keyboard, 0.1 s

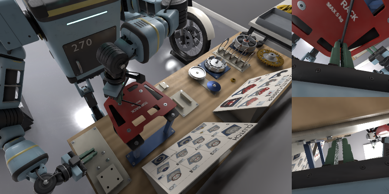R -212 745 191, 60 42 68, -75 0 66, 11. L -82 513 341, 0 100 -1, -31 -1 -95, 4. Base. Camera 771, 4 82 57, 100 -5 0

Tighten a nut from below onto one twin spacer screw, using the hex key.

R> r3 x11 L> x4
